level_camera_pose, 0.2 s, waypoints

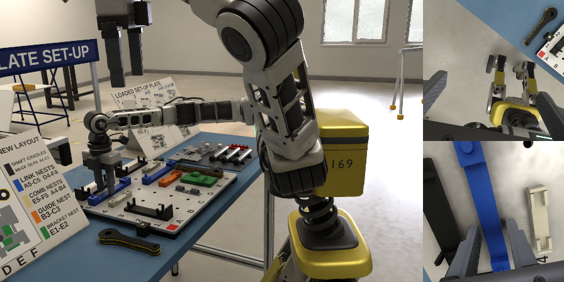R -339 489 1061, 0 100 0, 89 0 -46, 32. L -143 90 649, 0 100 0, 6 0 100, 110. Base. Camera 1403, -1 31 95, 100 4 0
R415622515500600500589500454032 L464522412500600500506500600110 B500500500

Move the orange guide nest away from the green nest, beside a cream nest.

R422616519500600500589500454039
